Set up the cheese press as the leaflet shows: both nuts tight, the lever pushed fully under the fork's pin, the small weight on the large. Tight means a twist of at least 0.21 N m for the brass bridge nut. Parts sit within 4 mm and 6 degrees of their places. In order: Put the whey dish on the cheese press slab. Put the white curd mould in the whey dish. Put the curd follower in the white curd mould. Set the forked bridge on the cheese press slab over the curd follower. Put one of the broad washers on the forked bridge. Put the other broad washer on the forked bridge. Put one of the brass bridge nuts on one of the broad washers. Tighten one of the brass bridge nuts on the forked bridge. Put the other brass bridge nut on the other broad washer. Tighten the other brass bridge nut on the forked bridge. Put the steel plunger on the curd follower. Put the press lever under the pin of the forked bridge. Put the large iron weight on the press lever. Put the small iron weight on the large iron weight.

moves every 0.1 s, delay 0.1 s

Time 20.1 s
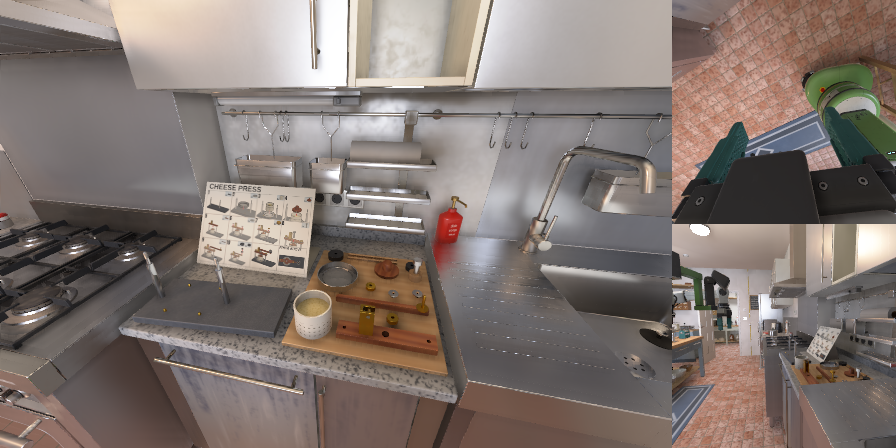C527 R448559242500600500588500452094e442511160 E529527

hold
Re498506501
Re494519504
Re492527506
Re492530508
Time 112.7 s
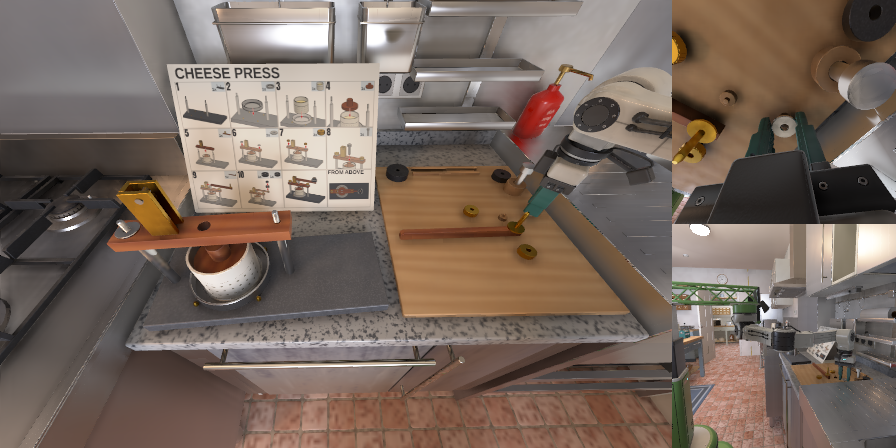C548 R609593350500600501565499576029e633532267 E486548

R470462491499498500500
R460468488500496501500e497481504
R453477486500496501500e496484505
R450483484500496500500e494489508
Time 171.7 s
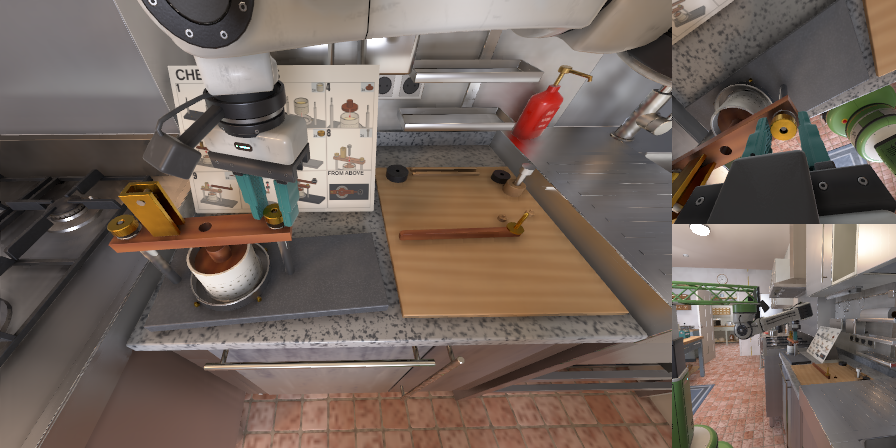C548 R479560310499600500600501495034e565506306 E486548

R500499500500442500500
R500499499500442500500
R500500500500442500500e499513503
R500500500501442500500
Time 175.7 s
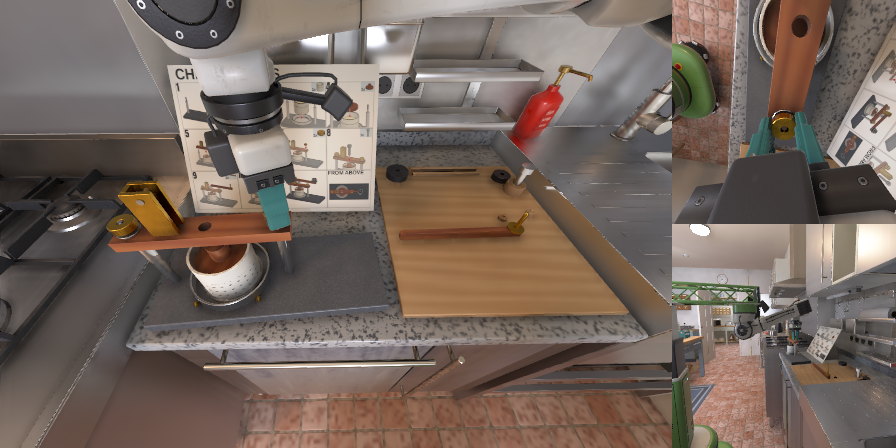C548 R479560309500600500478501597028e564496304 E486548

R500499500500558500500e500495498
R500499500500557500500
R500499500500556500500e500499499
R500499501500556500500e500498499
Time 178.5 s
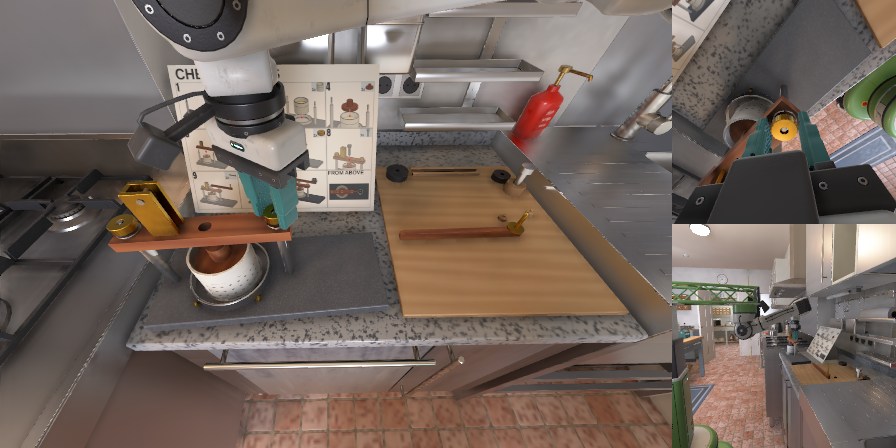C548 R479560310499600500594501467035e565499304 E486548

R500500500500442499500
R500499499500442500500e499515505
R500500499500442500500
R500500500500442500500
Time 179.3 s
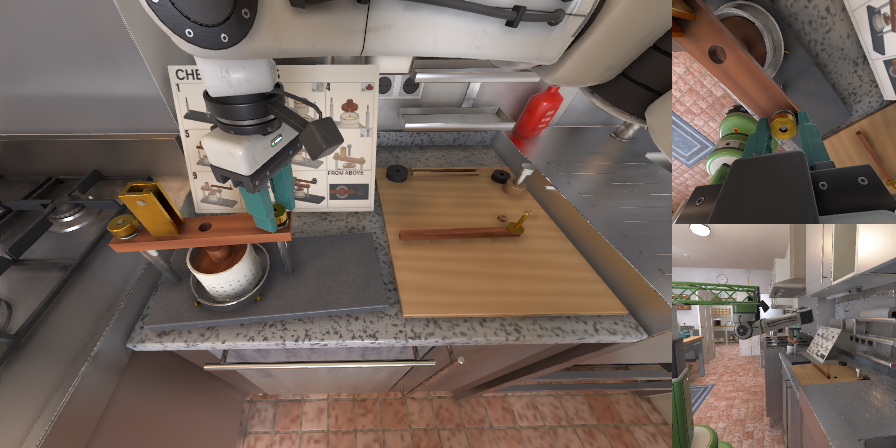C548 R479561309500600500521500598035e564512308 E486548

R500499500500442500500e498511502
R500500500500442500500e500507501
R500500500500442500500e501495499
R500500500500442500500
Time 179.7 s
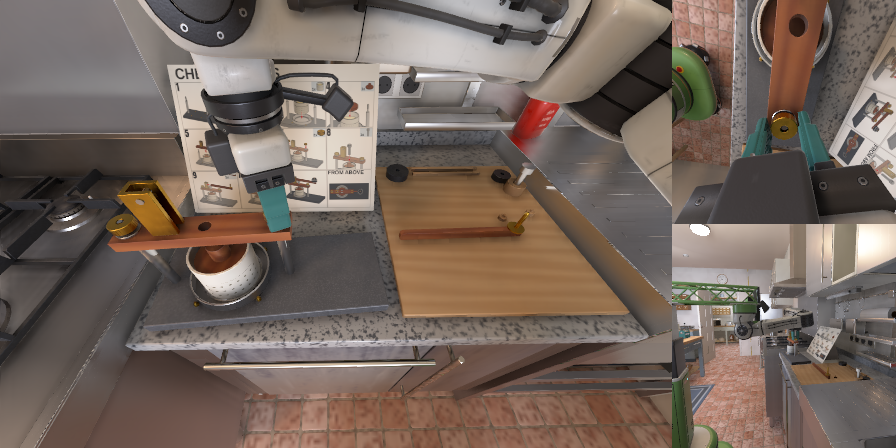C548 R479560309501600500441501581035e564514309 E486548

R501499500500442500500e500505501
R500500500500442500500e502496499
R500499500500442500500e500494499
R500500500500442500500e501501500
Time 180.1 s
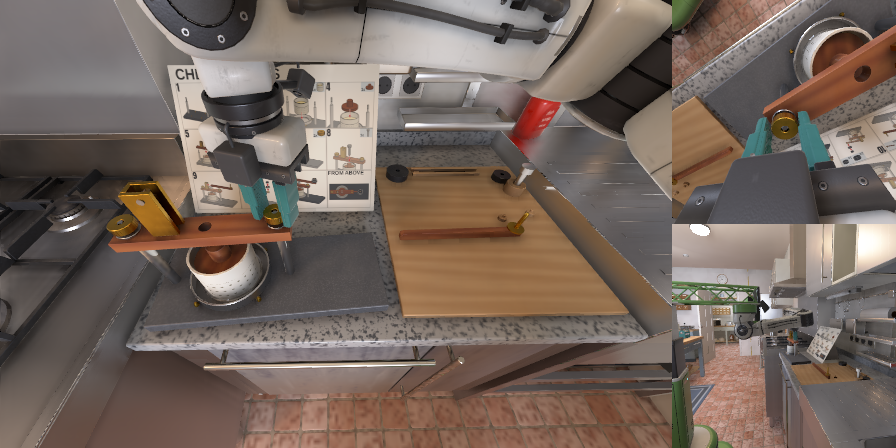C548 R479560310501600500400501509035e564514309 E486548

R500500500500442500500
R500499499500442500500e502497499
R500499499500442500500e501495499
R500499500500442500500
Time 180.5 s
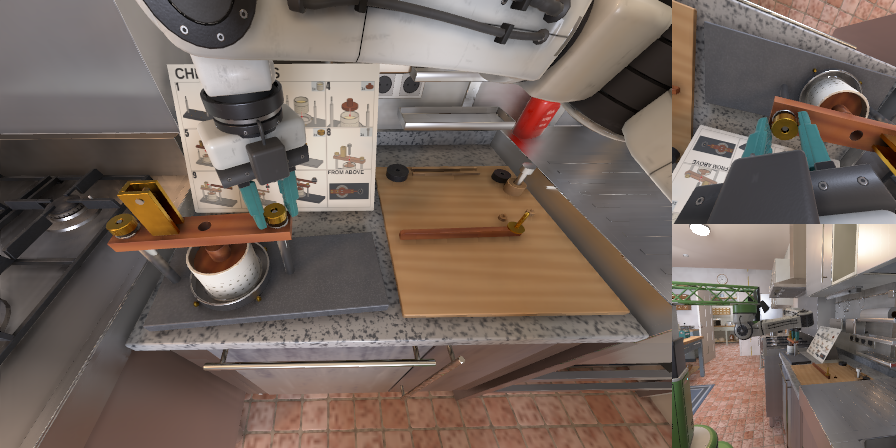C548 R479560310500600501427501432035e564514309 E486548

R500501500500446500489e499511502
R500500500500466500500
R500499500500487500500
R500500500
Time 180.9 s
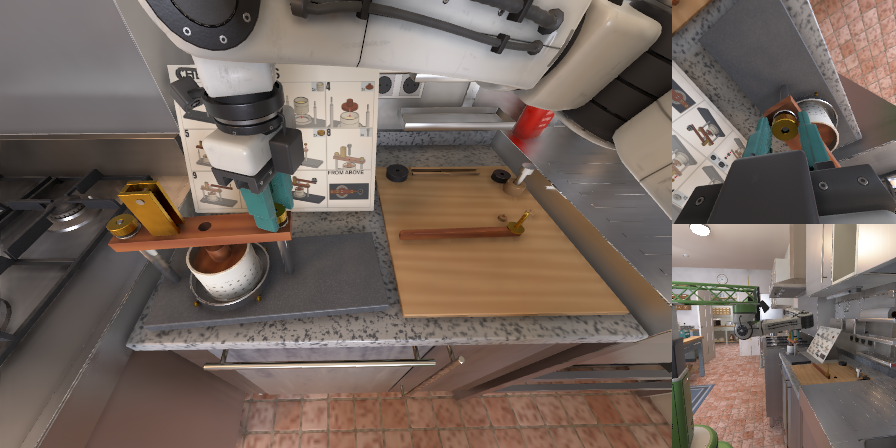C548 R479560309500600500471500404028e563517309 E486548

hold
hold
R500500501500504500495
R500500501500524500500
R500500501501545500500e502489498
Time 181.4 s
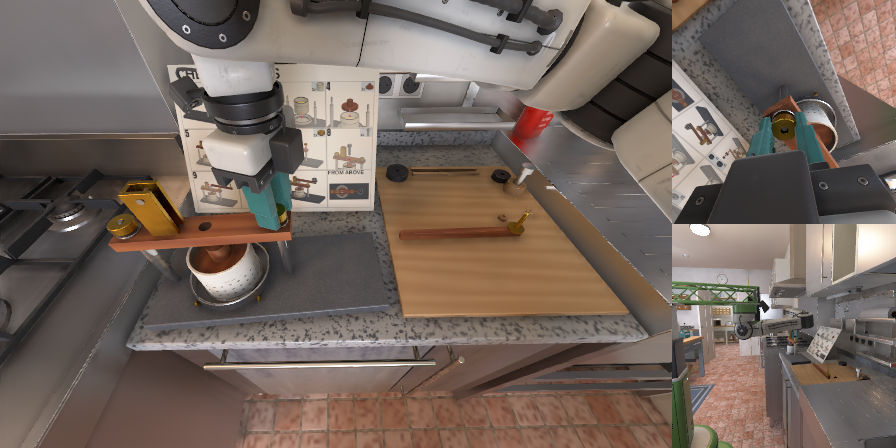C548 R479560309500600500465500406028e564517309 E486548

R500500501501556500500
R501500501500559500500e502485497
R501500501500560500500
R501500501501560500500e500485497
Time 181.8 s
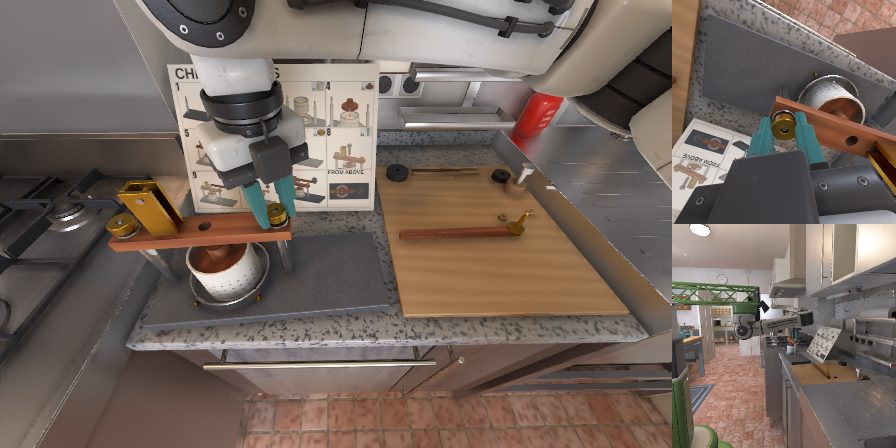C548 R479560309500600500409500459028e564511308 E486548

R501500501501559500500e501483496
R501500501500559500500
R501500501500559500500e499485496
R501500501500559499500e500482495
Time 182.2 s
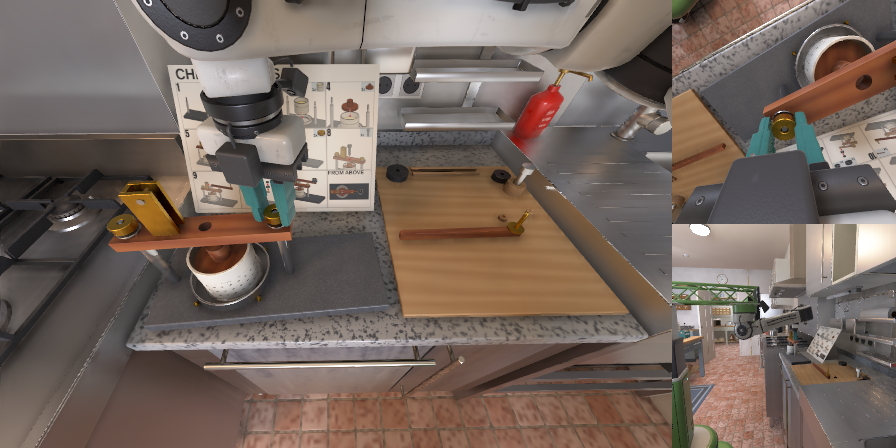C548 R479560309500600500409500541028e565505306 E486548

R501500501500560499500
R501500501500560499500e500481494
R502500500500559500500
R502500500500559500500e499481493
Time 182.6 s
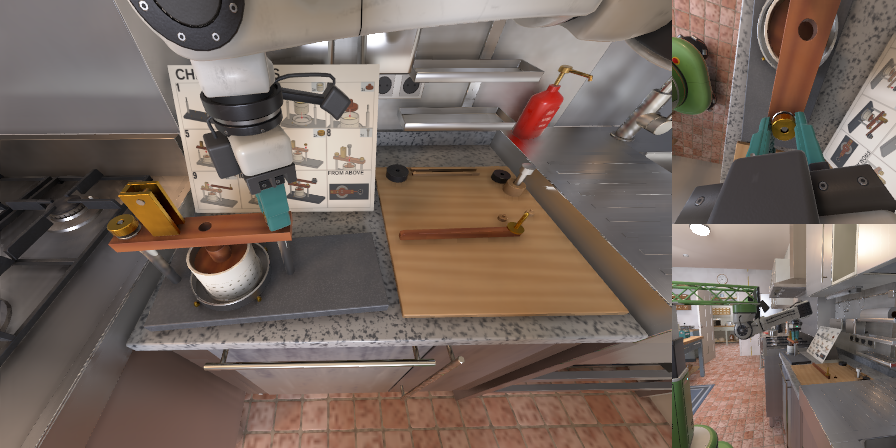C548 R479561309500600500471500596028e565498304 E486548

R502500500500558499500e500493497
R502500500500557499500
R501500500500557499500e500497499
R501500500500557500500e501500500
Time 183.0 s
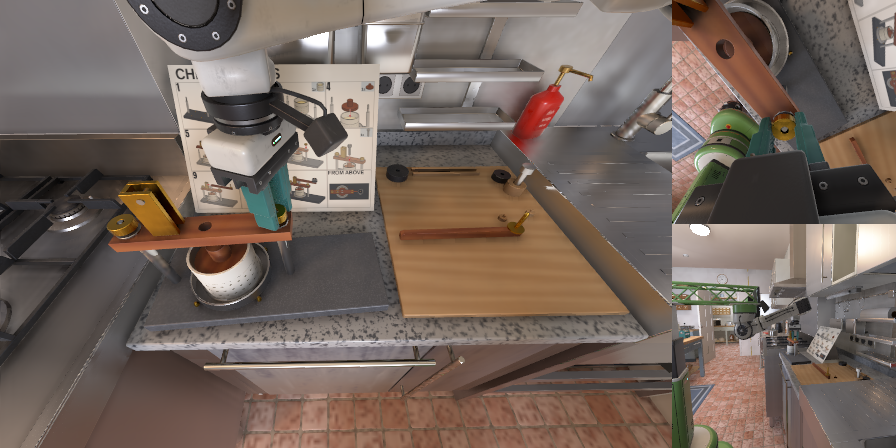C548 R479561309500600500551500586028e564495303 E486548

R501500500500556500500
R501500500500556500500e501503501
R501500500500556500500
R501500500500556500500e501500500
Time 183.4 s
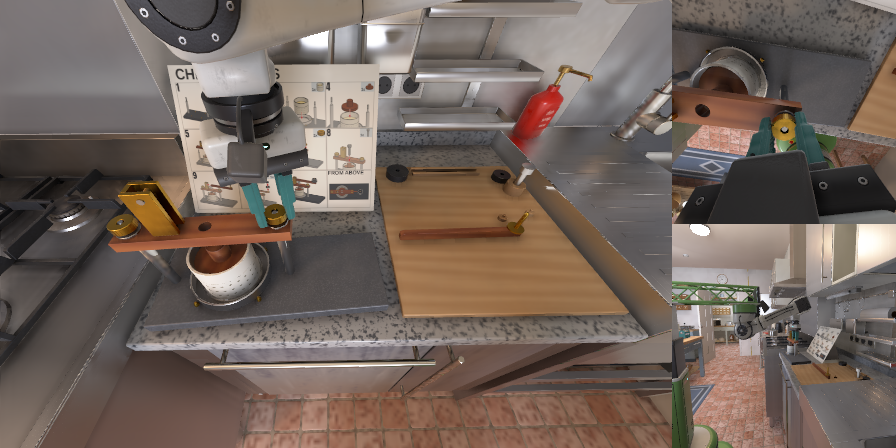C548 R479561310500600500597500522028e564495303 E486548

R501500500500557500500e501501500
R501500500500558500500
R501500500500558501500
R501500500500558501500e498481492
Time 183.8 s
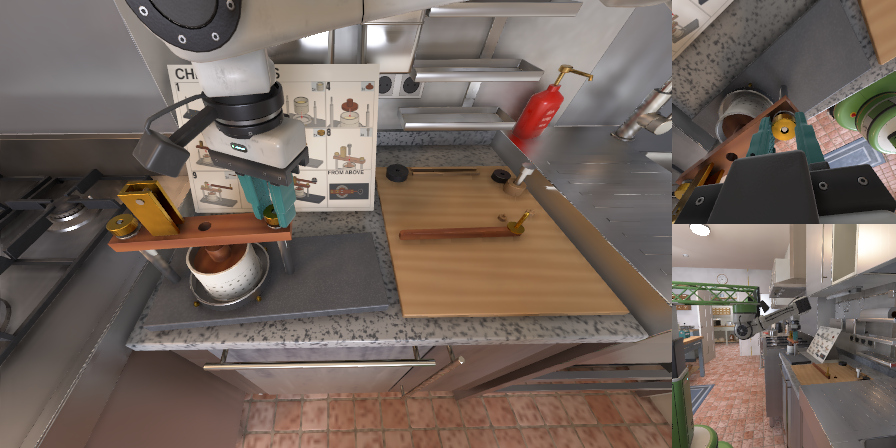C548 R479561310500600500582500443028e564493302 E486548

R501500500500544500500
R501500500500521500500
hold
hold
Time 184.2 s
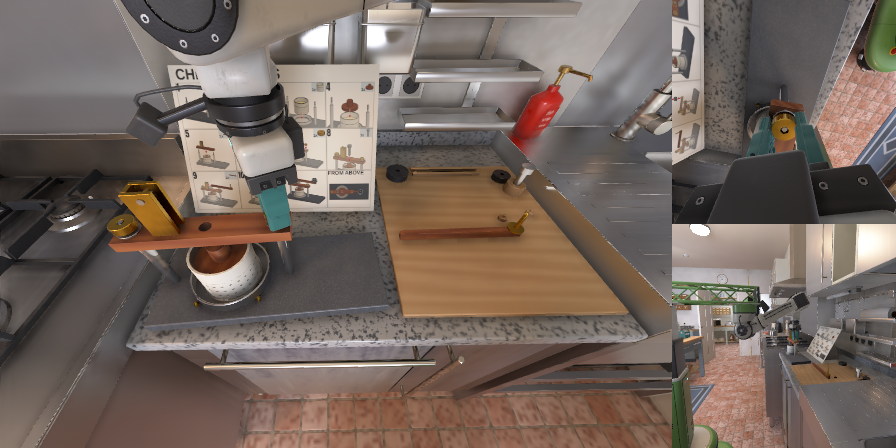C548 R479561310499600500545501411028e564489300 E486548

R500500500500500500510
R500500500500500500507
hold
hold
hold
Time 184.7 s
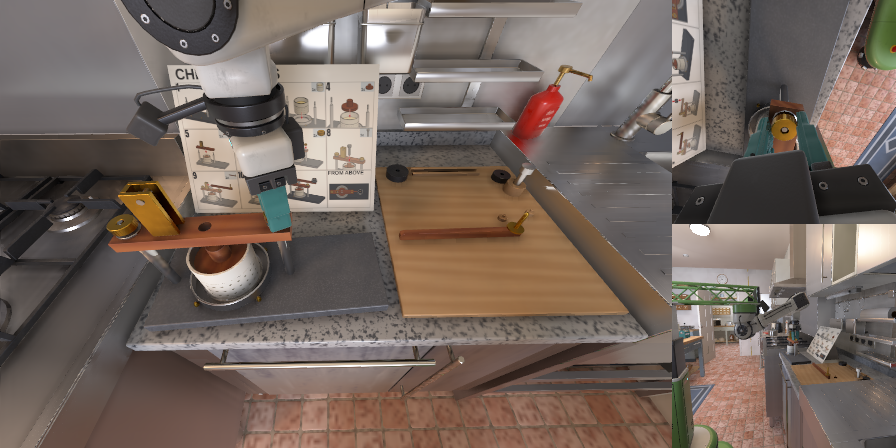C548 R479561310499600500545501411035e564489300 E486548

hold
R500499500500495500500
R500499500500474500500
R500500500500454500500e502514506
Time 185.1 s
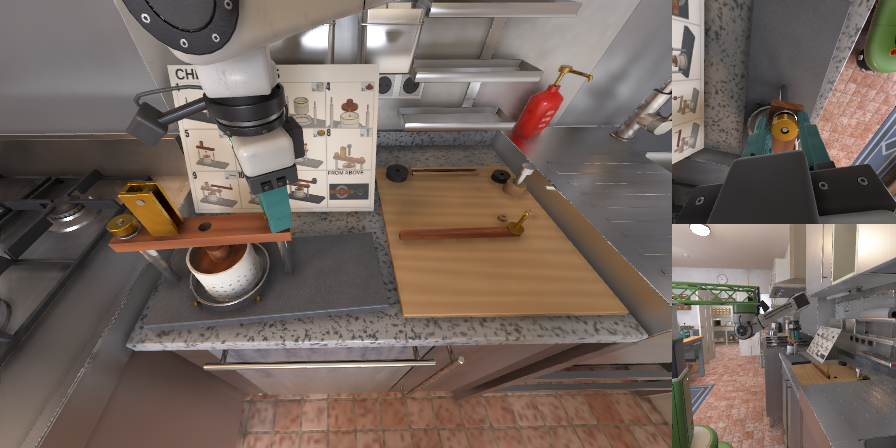C548 R479561310499600500558501419035e564491301 E486548

R500500499500444500500
R500499499500442500500
R501500500500442500500e501518507
R500500500501442500500
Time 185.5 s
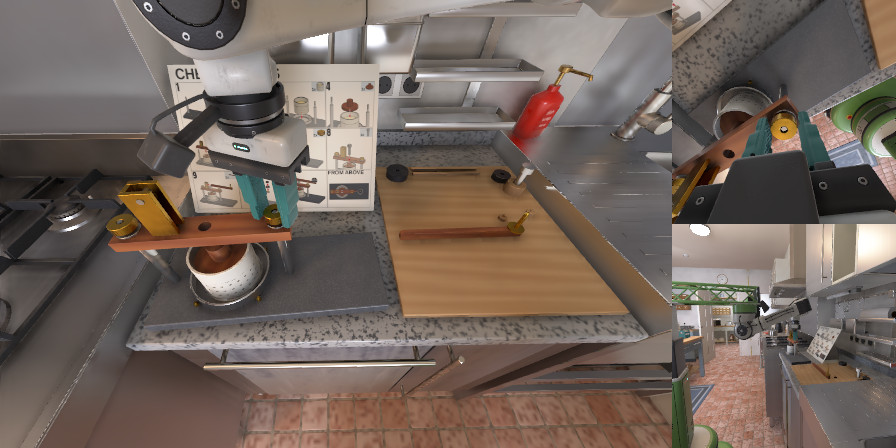C548 R479561310499600500599501488035e565498304 E486548

R500500499500442500500
R500500500500442499500e499516505
R500500500500442499500
R500500500500442500500e499514504
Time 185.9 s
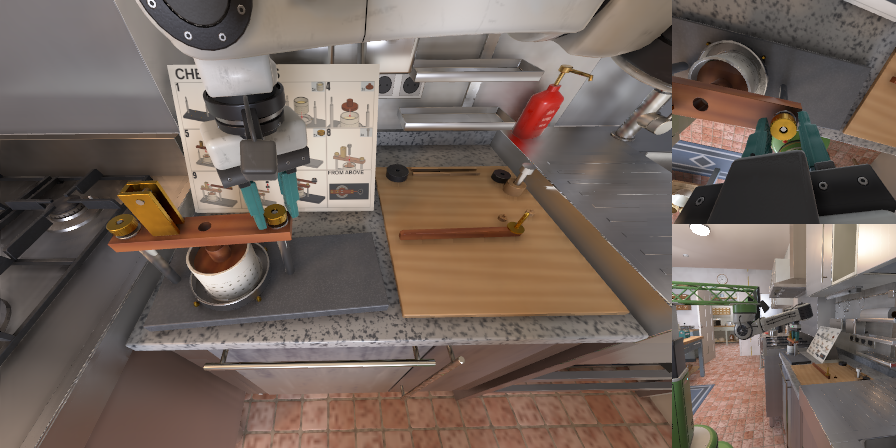C548 R479561309500600500575500566035e565505307 E486548

R500500500500442500500
R501499500500442500500
R500500500500442500500e498513503
R500500500500442500500
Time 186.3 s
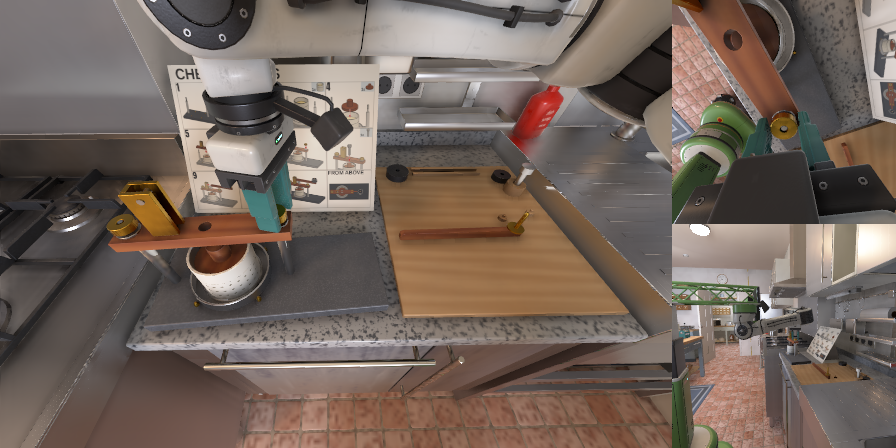C548 R479561310500600499500501600035e564512308 E486548

R500499499500442500500
R500500500500442500500e498511502
R500500500501442500500e501495499
R500500500501443500500e501494499
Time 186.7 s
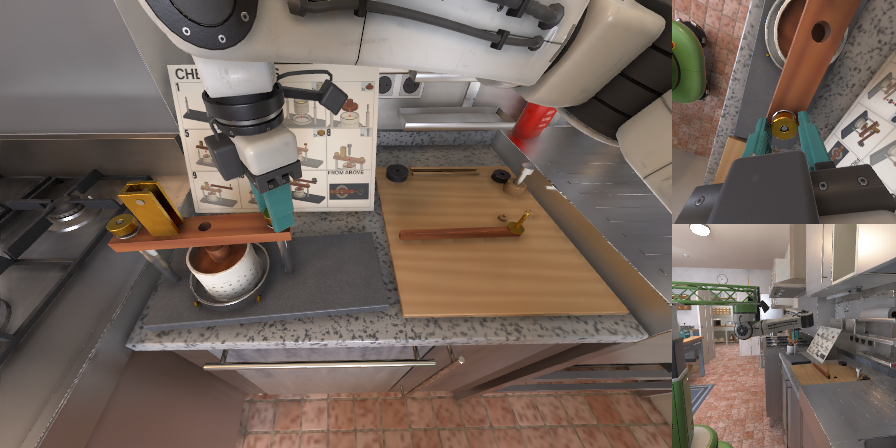C548 R479561310500600500425500566035e564515309 E486548

R501499500500443500500
R500500500500442500500e499504501
R500500500500442500500e500494499
R500499500500442500500e500495499
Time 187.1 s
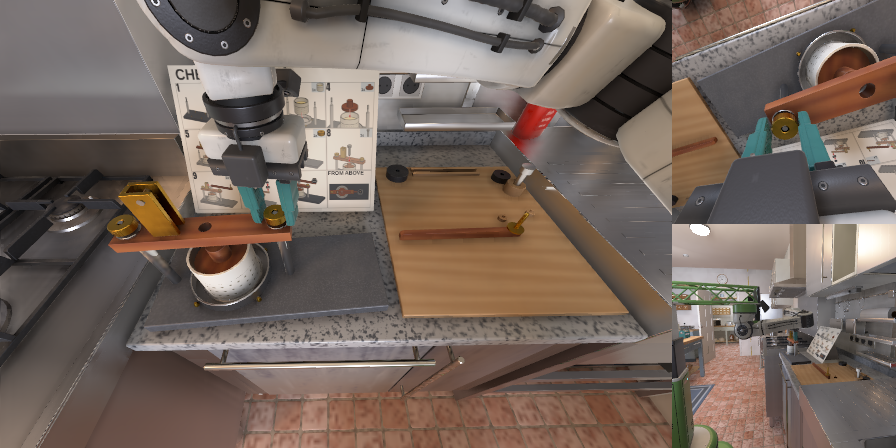C548 R479561310500600501401500488035e564515309 E486548

R500500500500442500500
R500499499500442500500e500500500
R500500499500442500500e501494499
R500499500500447500489
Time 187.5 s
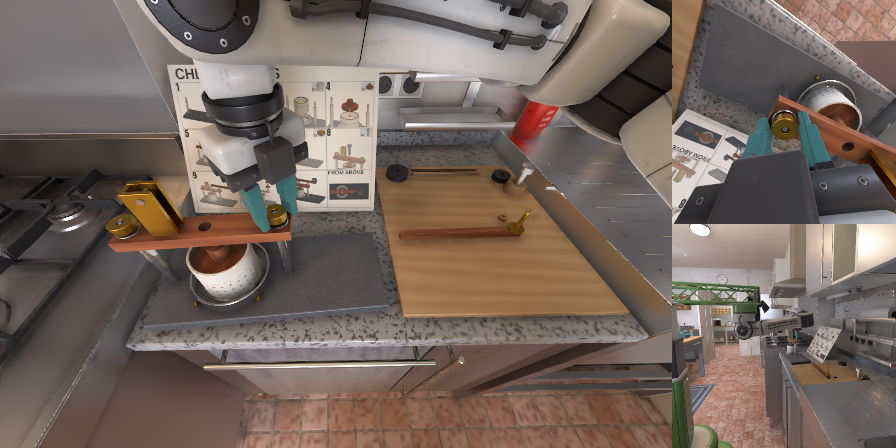C548 R479561310500600501443501418035e564514309 E486548

R500500500500468500500
R500500500500488500500
hold
hold
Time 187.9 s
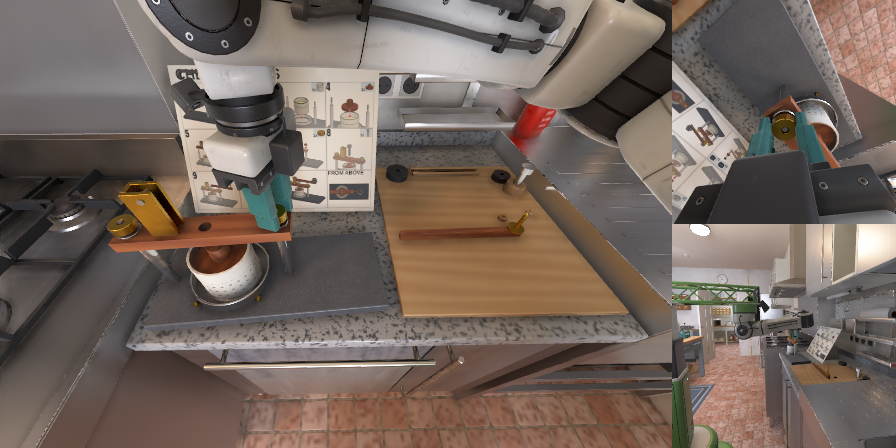C548 R479561309500600500469500405028e564516309 E486548

hold
R500500500500506500500e501495499
R500500500500526500495
R501500501500547500500e501489498
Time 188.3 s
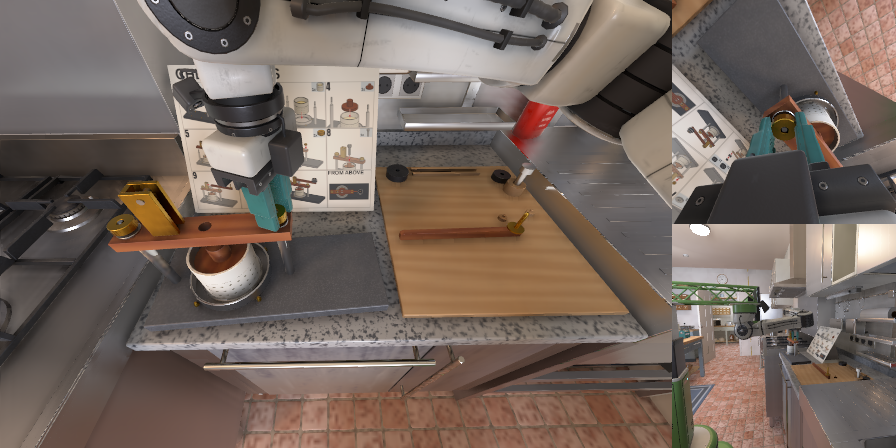C548 R479561309500600500455500411028e564515309 E486548

R501500501500557500500
R501500501500558500500e501485497
R501500501500558500500
R501500501500558500500e500483496
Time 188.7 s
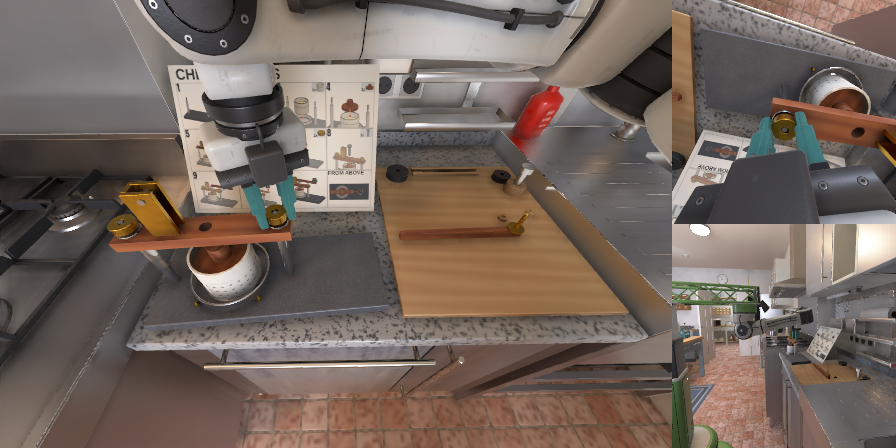C548 R479561309500600500404500473028e565509308 E486548

R501500501500559500500
R501500501500559499500e500483495
R501500501500558499500
R501500501500558499500e499481494
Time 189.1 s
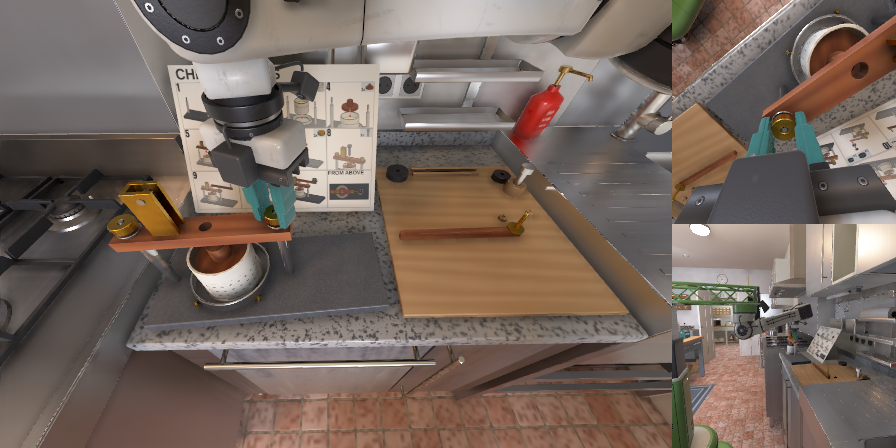C548 R479561309500600500416500555028e565503306 E486548

R501500501500559499500
R502500501500559499500e499481493
R502500500500557499500
R502500500500556499500e500497499
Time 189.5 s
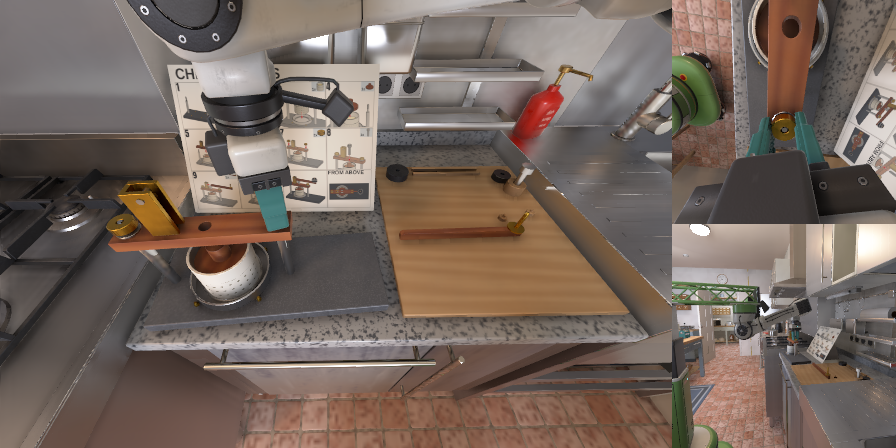C548 R479561309500600500485500599028e564495303 E486548

R501500500500556499500
R501500500500556499500e500502501
R501500500500556500500
R502500500500557500500e501496498
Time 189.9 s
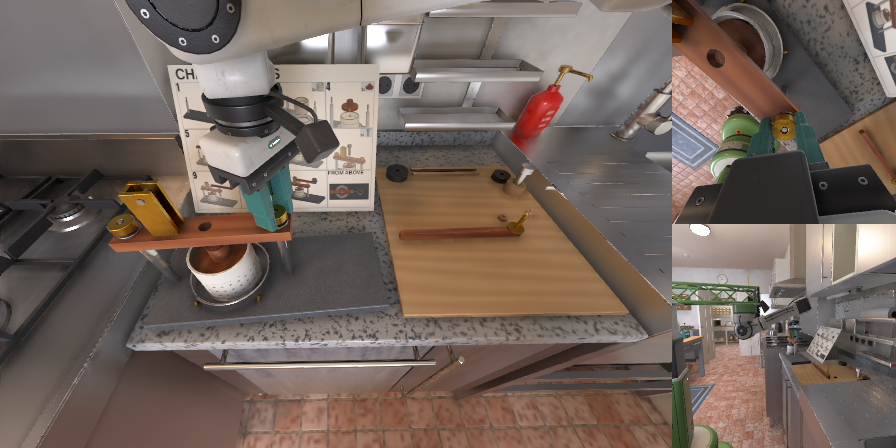C548 R479561309500600500562500579028e564495303 E486548

R501500500500557500500e501501500
R501500500500556500500
R501500500500556500500e501502501
R501500500500556500500
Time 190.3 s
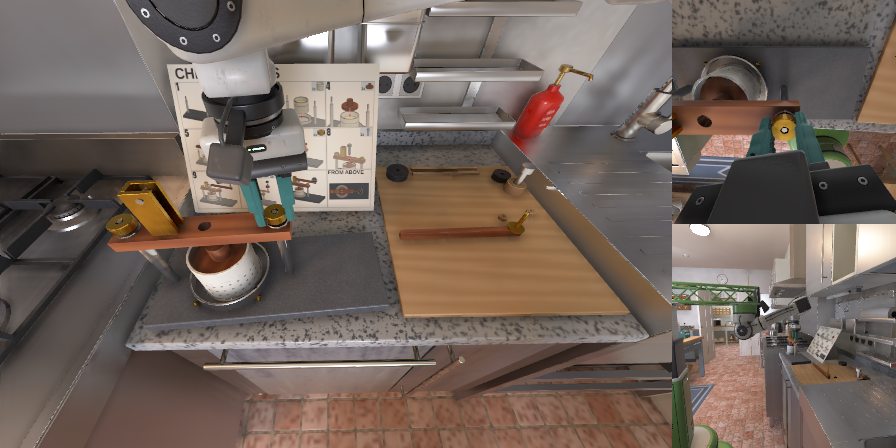C548 R479561310500600500600500508028e564495303 E486548

R501500500500555500500e501500500
R501500500500555500500e501503501
R501500500500556500500
R501500500500557500500
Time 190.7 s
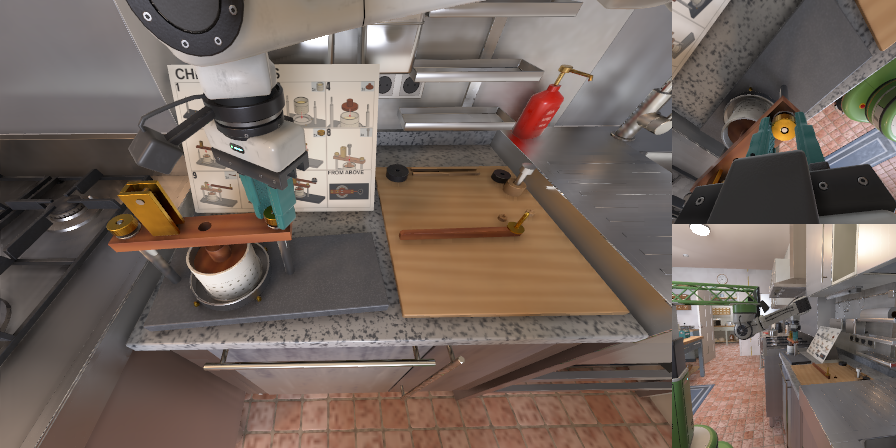C548 R479561310500600500575500434028e564494303 E486548

R501500500500544500500
R500500500500521500500
hold
hold
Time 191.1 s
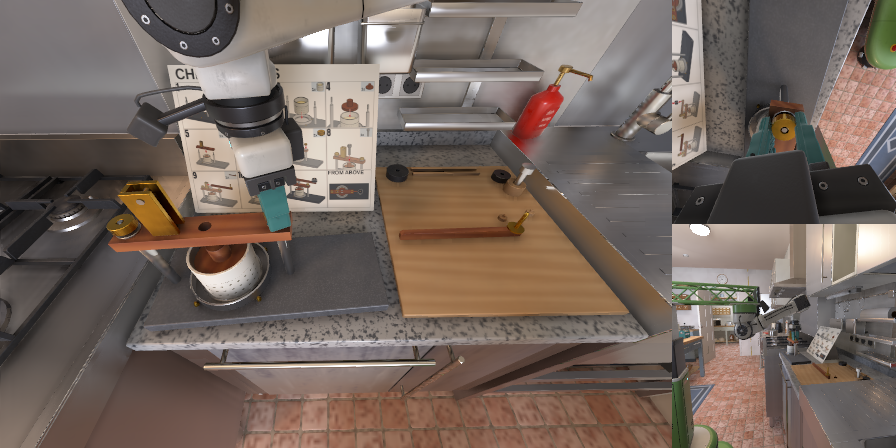C548 R479561310500600500543500410028e564492302 E486548

R501500500500500500510
R501500500500500500507
hold
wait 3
R499499500500494500500
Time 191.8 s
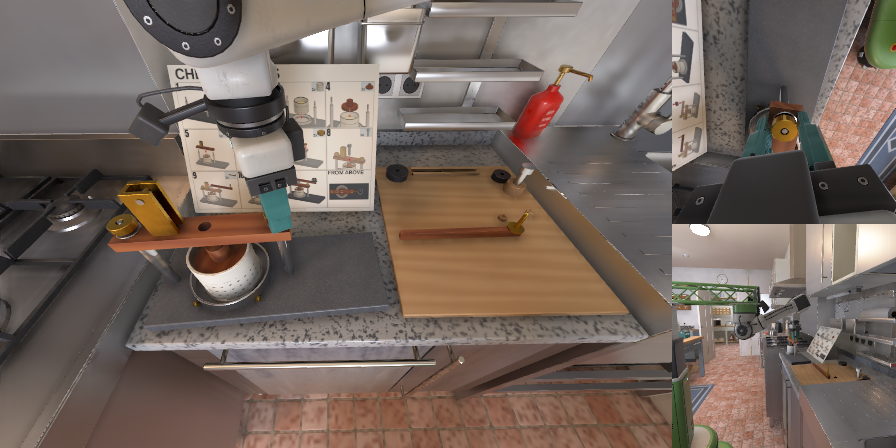C548 R479561310500600500543500410035e564491302 E486548

R499499500500473500500e501506503
R500499500500452500500
R501500499500443500500e503518507
R500500500500441500500
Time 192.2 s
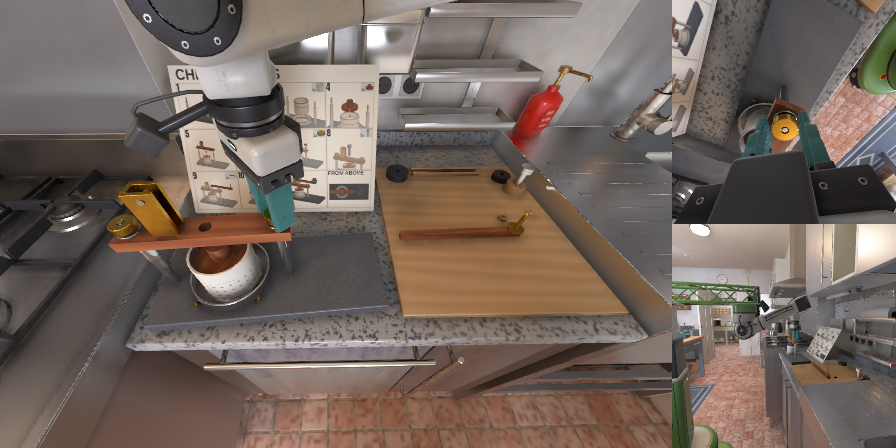C548 R479561310500600500580500439035e565497304 E486548

R500500500500440500500e501518506
R500500500500440500500
R500500499500440500500e499516505
R500500499500440499500
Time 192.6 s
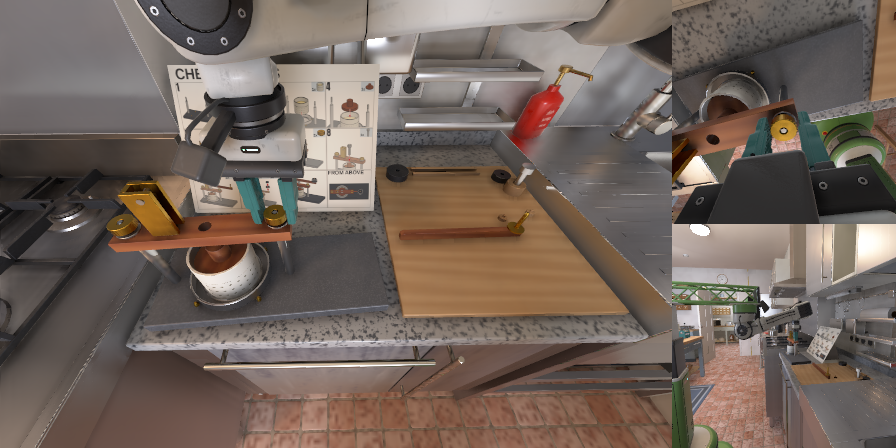C548 R479561310499600500598501522035e565504306 E486548

R500500500500440499500
R500500500500440500500e499516504
R500500500500440500500
R500499500500441500500e497513503
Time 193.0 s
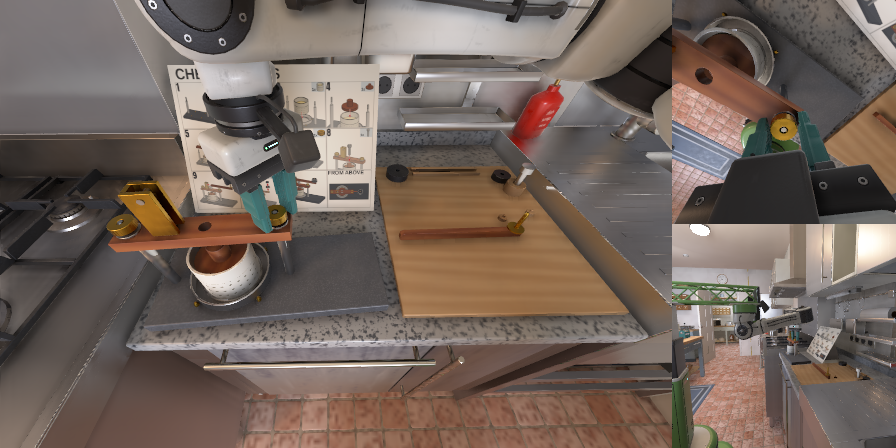C548 R479561310500600500546500589035e564511308 E486548

R500500500500441500500
R500499500500440500500e498511502
R500500500500440500500
R500500500500440500500e497511502
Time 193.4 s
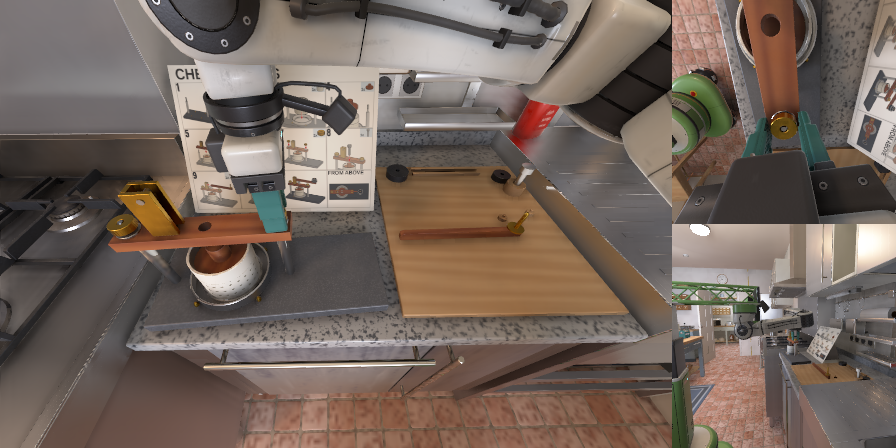C548 R479561310500600500462500592035e563517309 E486548

R501500499500440500500
R500499499501446500485e501494499
R500500500500467500500e501487498
R500499500500488500500
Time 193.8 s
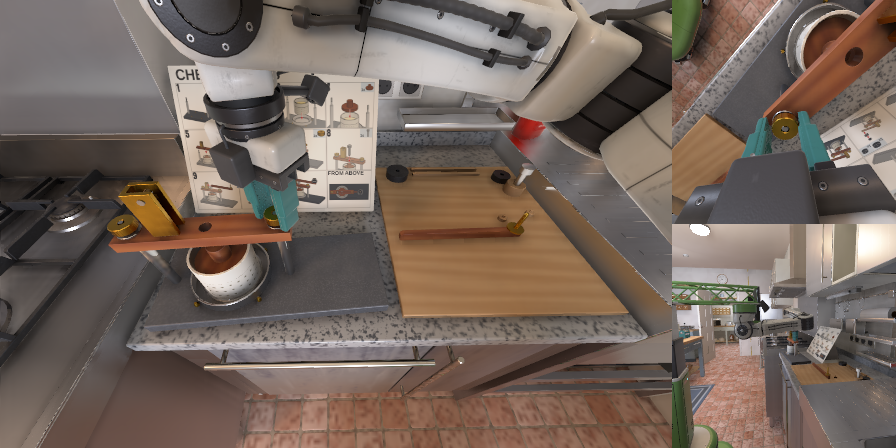C548 R479561309500600500407500537035e564516309 E486548

R500500500500498500500
hold
hold
R501500500500506500500
